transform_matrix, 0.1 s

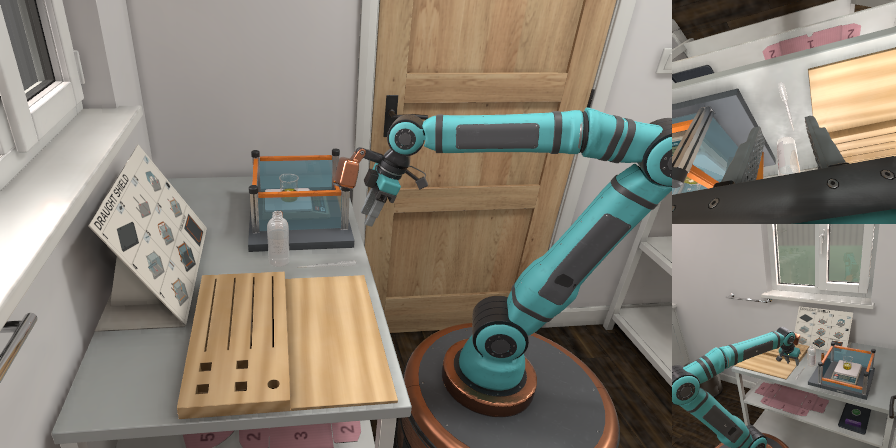R 429 67 950, 32 15 -93, -43 90 0, 48. Base. Camera 154 1159 1572, 27 -82 -50, -95 -33 2
matrix: -0.845 -0.426 0.323 0.429 -0.397 0.905 0.155 0.067 -0.358 0.003 -0.934 0.950; gripper: 0.048
base: 0.000 0.000 0.000

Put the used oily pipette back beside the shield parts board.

matrix: -0.850 -0.426 0.309 0.427 -0.400 0.905 0.145 0.066 -0.341 -0.001 -0.940 0.955
